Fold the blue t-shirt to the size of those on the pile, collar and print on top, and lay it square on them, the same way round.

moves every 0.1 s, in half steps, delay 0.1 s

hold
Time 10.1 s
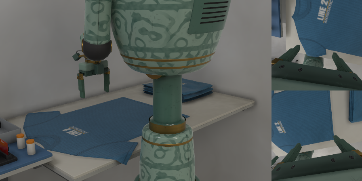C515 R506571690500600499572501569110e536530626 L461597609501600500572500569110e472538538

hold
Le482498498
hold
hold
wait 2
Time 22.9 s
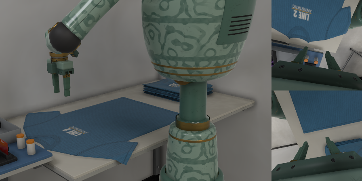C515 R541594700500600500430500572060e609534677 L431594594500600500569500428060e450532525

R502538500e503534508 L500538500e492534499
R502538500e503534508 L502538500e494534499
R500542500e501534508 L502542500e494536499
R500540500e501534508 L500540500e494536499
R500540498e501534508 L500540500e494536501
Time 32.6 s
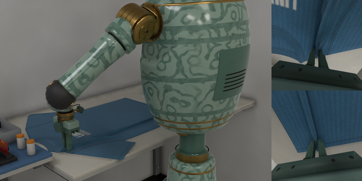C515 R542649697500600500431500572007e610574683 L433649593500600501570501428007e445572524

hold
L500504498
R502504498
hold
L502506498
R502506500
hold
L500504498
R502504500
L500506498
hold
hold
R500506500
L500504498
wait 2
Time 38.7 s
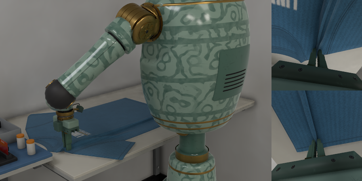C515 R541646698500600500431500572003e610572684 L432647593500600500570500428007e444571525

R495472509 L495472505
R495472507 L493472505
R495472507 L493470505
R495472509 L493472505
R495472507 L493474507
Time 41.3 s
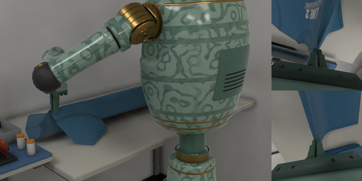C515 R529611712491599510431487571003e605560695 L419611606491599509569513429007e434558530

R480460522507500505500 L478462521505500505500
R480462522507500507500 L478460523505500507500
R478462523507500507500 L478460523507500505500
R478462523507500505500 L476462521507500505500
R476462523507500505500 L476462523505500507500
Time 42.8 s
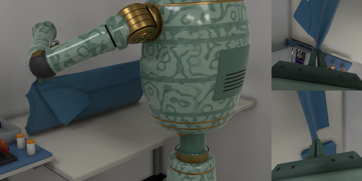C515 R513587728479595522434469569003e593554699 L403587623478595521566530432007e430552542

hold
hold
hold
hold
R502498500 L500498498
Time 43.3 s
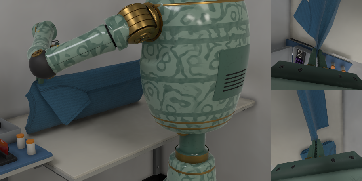C515 R513587729479595522434469568003e593554699 L403587623478595521566531432007e430552542

hold
R502496500
L500498498
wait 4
R502500498
hold
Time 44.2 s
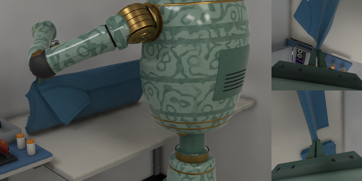C515 R513587728479595522434469568003e593554699 L403587622478595521566531432007e430552542

hold
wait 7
R502500500 L502500498
R504502498 L504502496
R505506495 L505506493
R507510493 L507510493
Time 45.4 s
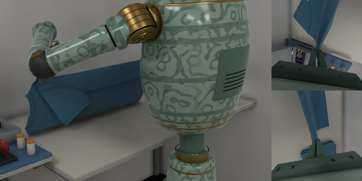C515 R514587728479595522434469568003e594554699 L404587622478595522566531432007e430552541

R511514491 L509516489502500502500
R513518486 L511518487e508516481
R514522484500500502500 L514522484
R518528484 L518526482500502500500
R520532482502500502500 L520530480
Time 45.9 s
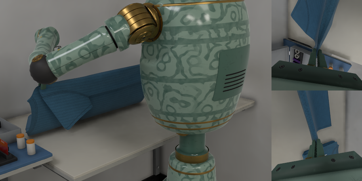C515 R518594724478595523434468568003e599557697 L407594618478595523566532432007e432556536

R522532477 L522534477
R522534477 L524534477502500500500
R522534477 L524532477502500502500
R524534477 L522532477
R524532477502500502500 L521534475
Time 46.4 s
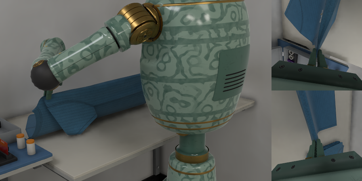C515 R523603718477595523434467568003e607560694 L413603612477594524565533432007e434558528

R524532477 L523534475502500502500
R524534477 L523532475
R523534475502500502500 L523532475
R523532475 L524534477
R525532475 L524532477502500502500
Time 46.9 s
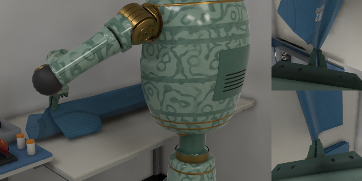C515 R529612712476594525435465568003e615562690 L419612606476594525565534432006e438560520

R525532475500500502500 L523532475
R525532477 L525532475
R523532475502500502500 L525532475
R523532475 L525532475502502502500
R525532475e524506481 L523532475
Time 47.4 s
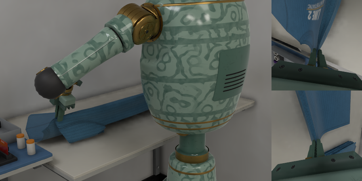C515 R536621705475593526436464567003e622562687 L426621599475593527564536433006e441560513

R525530475502500502500 L523530475
R525530475 L525530475500500502500
R525532475 L525530473502500502500
R525530475 L525530473
R525530475502500502500 L525530473500500502500
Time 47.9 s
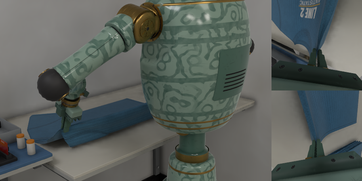C515 R542630698474593527436463567003e628563682 L432630592474593528564538433006e445560507

R525530475 L525530475
R525528475502500502500 L525528475502500502500
R525528475 L525528473
R525530473502500502500 L525530473502500502500
R527530473504500504500 L525530473502500504500
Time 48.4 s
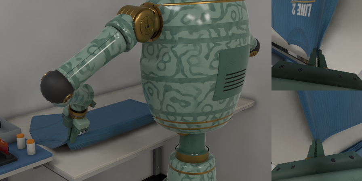C515 R549638691473592528436460566003e633563678 L439638585473592529563540434006e448561502

R527528475 L527528473502500504500
R527524473502500502500 L527524473502500502500
R527518473502500502500 L525518473502500502500
R525512475 L523512473
R522508477 L524508477
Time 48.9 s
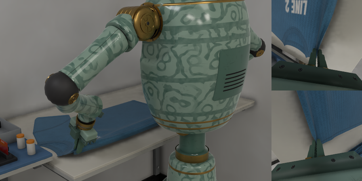C515 R556644684471591531437458565003e637563674 L446644578471590531562543434006e452560498

R520506480 L520504480
R516502484 L514502484
R513502488 L513502486
R509502493 L509502491
R507500495 L505500493
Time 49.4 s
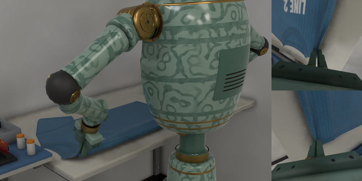C515 R560645680471591531437458565003e640561673 L450645574471590531562543434006e453559495

hold
hold
R500500500 L500500500
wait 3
R500498500500500500523 L500500500500500500519
hold
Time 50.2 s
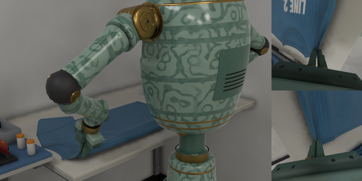C515 R561645680471591530437458565009e640561673 L450645574471590531562543434024e453559495

R500500500
hold
R502498498 L502498498
R504496496 L505496495
R509494491 L509494491
R515490486 L513490486
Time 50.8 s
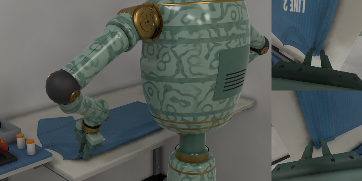C515 R561645679471591531437458565026e641560673 L451645573471590531562543434025e453558494

R514482484 L514482484500500498500
R511474489498500496500 L513474488498500496500
R507464491493500495500 L507464493493498495500
R505452495491500493500 L503452494491498491500
R502448498491500491500 L502448498489500491500
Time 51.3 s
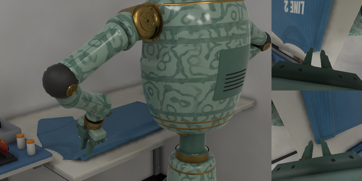C515 R564636676474593527436462567026e642553676 L454636570474593527565537433025e450551493

R496452502491500491500 L498452502491500491500
R491456509491500491524 L491456509491500491525
R484456514493500491500 L486456516491500493500
R476458519493500493500 L481458524493500493500
R471460526491500493500 L473460529493500493500
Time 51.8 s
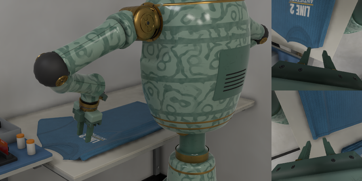C515 R562625678481596520433472569050e639549681 L452625572481596520567528431050e445546496

R467462530491500493500 L469462532491500493500
R466464534493500493500 L468464536491500493500
R464468534493500493500 L466468536493500493500
R464472534493500493500 L466472536493500493500
R465476532493500493500 L468478534493500493500
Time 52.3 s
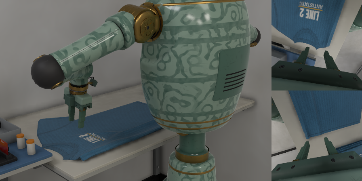C515 R553615687487598513432482571050e630554686 L443615581488598513568518429050e441551504

R469482532493500493500 L467482532493498493500
R469484532493500495500 L469482532493498495500
R467484532495500495500 L470482534496500496500
R466482534495500495500 L466484534496500496500
R466484534496500496500 L464486534495500495500
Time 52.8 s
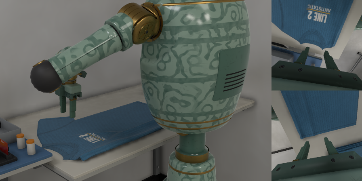C515 R543610696493600507431490571050e618558691 L434610591493600507569510428050e437556516

R466488536496500496500 L464488536495500495500e489518548
R464488538495500495500 L464488536496500496500
R464490536495500495500 L466490534496500496500
R467492532 L467494532496500496500
R473494527498502498500 L473496527
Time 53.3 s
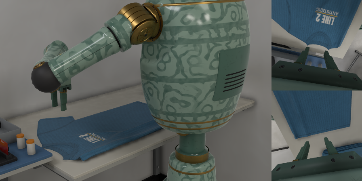C515 R534607706498600502430497572050e605560695 L425607601499600502569503428050e434559529

R478496523498500498500 L478496523498500498500
R486498516498500498500 L484496516
R491500509 L489498511
R495500505 L495500505
R498498502 L498500500500500500500
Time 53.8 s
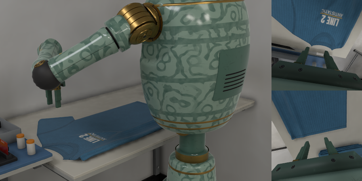C515 R529607711500600500431500572050e600560696 L420607606500600500569500428050e434559535

L500498500
hold
hold
hold
R496504502500500500510 L496504502500498500509
R491512509 L493512509
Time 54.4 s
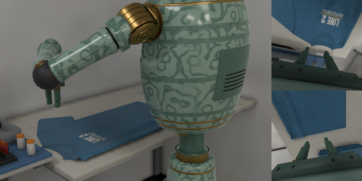C515 R529607711499600500431500572050e599560696 L419607606500600500569500428053e434559535

R484522518e475520491 L486522518
R479532525 L479532525
R475540525 L475540527
R473544527 L475544527
R475546525502500500500 L475546525
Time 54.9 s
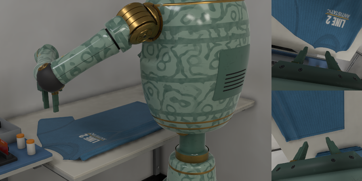C515 R523615717500600499431500572060e591565693 L414615612501600500570499428059e436564543

R478548523 L476546523
R480550520 L482548520500500502500
R484550518 L484548518
R487550514 L485550514
R489550509 L489550509
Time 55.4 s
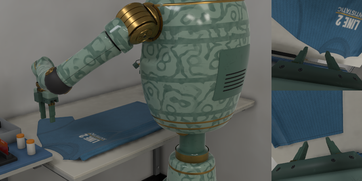C515 R518628723500600500431500572060e582570690 L409628618501600500570499428059e439568553

R493552507 L493552507
R495554507 L495552505500500502500
R496552504 L495550505
R498546502 L496546502
R500534502 L498534500
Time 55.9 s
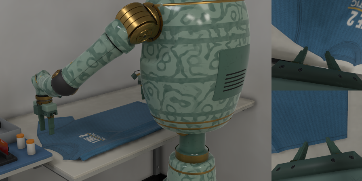C515 R516644725500600500431500572060e575572686 L407644620501600500570499428059e443571559

R500522500 L500520500
L502508500
hold
L500500498
hold
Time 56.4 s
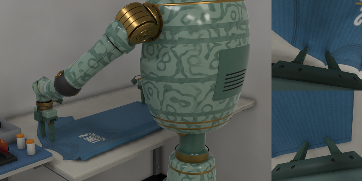C515 R516647725500600500431500572060e574573686 L407647619500600500570500428059e444572560

R500500500
R500502500 L500502500
R500504500 L500504500
R500506500 L502504500
R500504500 L502504500
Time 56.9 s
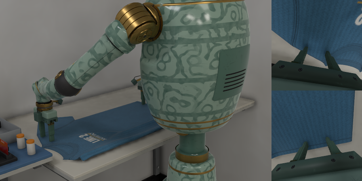C515 R516648725500600500431500572060e574573685 L407648620500600500570500428059e444572560

R500504498 L500506500
R500506498 L500504500
R502506500 L500504500
R502504500 L500506498
R502506500 L500506500
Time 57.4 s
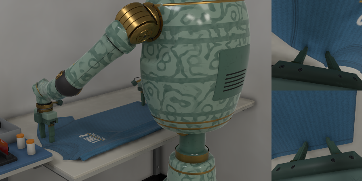C515 R516649725500600500431499572060e573573685 L407649620500600500570500428059e445572561

hold
R500504500500500498500
R500506500
L500504498
hold
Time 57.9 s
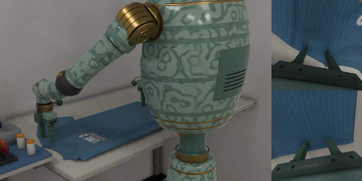C515 R516649725500600500430500572060e572573685 L407649620500600500570500428059e445572562

hold
R502504498500500500495 L502504498500500500496
R504504498 L504506498
R505506495500500500495 L504506496500500500495
R505506493 L505506493
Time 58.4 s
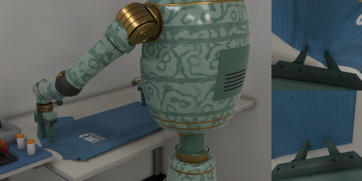C515 R516649724500600500430500572050e573573685 L408649619500600500570500428050e445573561

R505506495500500500495 L505504493500500500495
R507506495 L505506493
R507506495500500500495 L505506495500500500495
R507504495 L505504493
R505506495500500498495 L505506493498500500495
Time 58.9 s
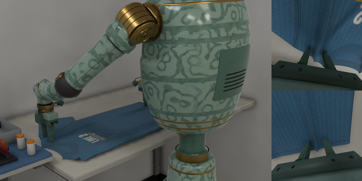C515 R517649723500600501430499572040e575574685 L409649618500600500570500428040e445573559

R505506495 L505506493
R507506493500500500495 L505504495500500500495
R507506493 L505504493
R507506495500500500495 L505506493500500500495
R505506495 L505506493
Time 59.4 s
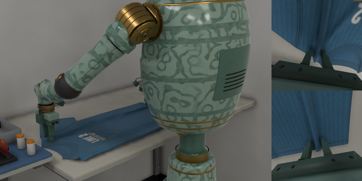C515 R518649722500600501430499572025e577575685 L410649617500600500570500428025e445574557

R505506495498500500495 L505506493498500500495
R507506495 L505506493
R507506495500500498495 L505504495500500500495
R507504493 L505506493
R505506493500500500494 L505506493500500500495
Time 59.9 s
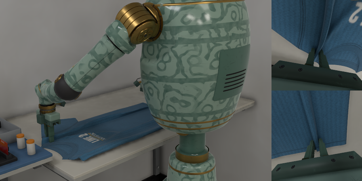C515 R519649721500600500430500572016e579575685 L411649616500600500570501428015e445574555

R505506495 L505506493
R507506495500500498495 L505506493500500498495
R507506495500500498495 L505504493498500498495
R505506495 L504506496498500500500
hold
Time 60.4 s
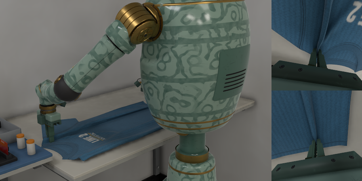C515 R520649720500600501430499572004e581575684 L412649615500600500570500428005e445575554

hold
L502504498500500500490
hold
L502504498
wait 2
R504502498 L502502498
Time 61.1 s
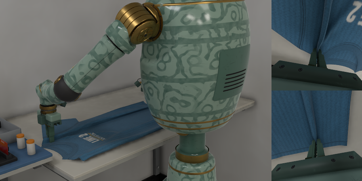C515 R520649720500600501430499572004e581575684 L412649615500600500570500428004e445575553

R506498497 L504498496
R507492495 L503490494
R509484495 L505482491
R511476493 L507476489
R513470490498502500500 L509470487
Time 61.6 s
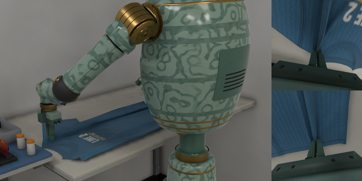C515 R522646719500600501430500572004e584575685 L413645613499600500570500428004e444574549

R517464490 L510464485500502498500
R518458486 L512460482
R520458482 L516458480
R520460480 L520458480
R522460479 L522460479
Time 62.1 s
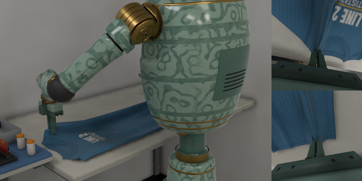C515 R527635715500600500431500572004e594573687 L416635609500600500569500428004e441571541

R522460479 L522462477
R524462477 L522462477
R523462475 L523462475
R523462475 L523462475
R525464475 L525464475
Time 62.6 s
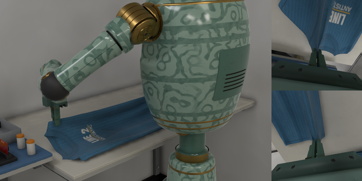C515 R533624708500600500431500572004e603568689 L422624602500600500569500428004e439567531

R525464475 L525464473
R525464475 L525464473
R525464475 L525464473
R525464473 L525464475
R525464473 L525464475
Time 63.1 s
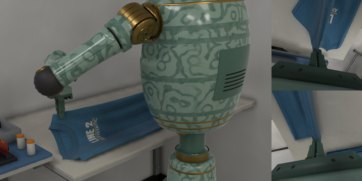C515 R539615701500600500431500572004e611562691 L429614595500600500569500428004e437560523

R525464475 L525464475
R525464475 L525466473
R525464475 L525466473
R527466475 L525466473
R527466473 L525464475
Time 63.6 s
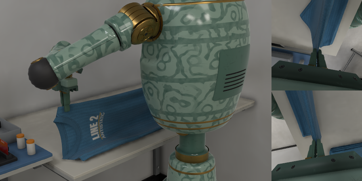C515 R546605694500600500431500572004e619554693 L436605588500600500569500428004e436552516

R525466473 L527466475
R525466473 L527466473
R527466473 L525466473
R527468475 L525468473
R524472477 L521472475
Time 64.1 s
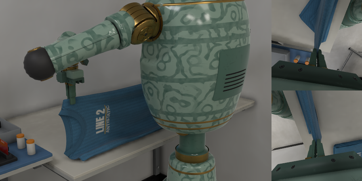C515 R553596687500600500431500572004e625546693 L443596581500600500569500428004e435544509

R520476480 L520476480
R516482484 L516482484
R513486486 L513486488
R507490493 L507490491
R504494496 L504494496
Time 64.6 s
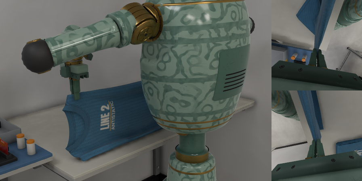C515 R557591683500600500431500572004e629541693 L447591577500600500569500428004e436539505

L502498498
R502498500
hold
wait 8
R500500500
R498502502 L498500502
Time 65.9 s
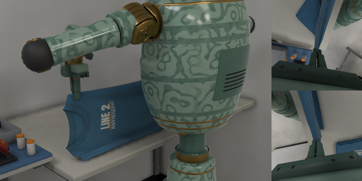C515 R557591683500600499431501572004e629540693 L447591577500600500569500428004e436538505

R495504505 L495502505498498500500
R493504509e490518499 L491504509
R489506511502498500500e490518501 L489506511
R489508513e488514501 L487508512
R486512516 L485512514
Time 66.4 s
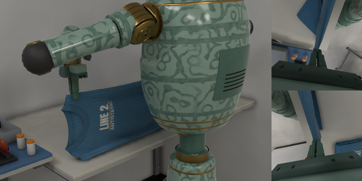C515 R555593685500600500430500572004e627544693 L445593579500600499570499428004e435541508

R484516516 L484516516
R482520518500500498500 L482520518
R482522520 L480524518500500498500e500530518
R482524518 L482526518
R482526518500500500500 L482526518498500500500
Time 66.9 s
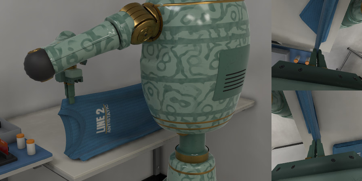C515 R550599690501600499430501572004e622550693 L440599584502600499570498428004e435548513

R484528518 L482526518
R484530518498500498500 L482528518500500500500
R484530518 L484530516
R484528518 L484530516500500500500
R484530516500500500500 L484530516498500500500
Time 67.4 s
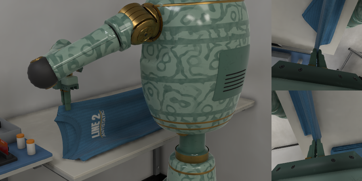C515 R545607696502600498430503572004e616556693 L435607589502600498570497428004e435555518

R484530518 L482530516
R484530518500500498500 L482530516500500500500
R482530516 L484530516500500498500
R482528518 L482530518
R484528518500500500500 L482528518498500500500
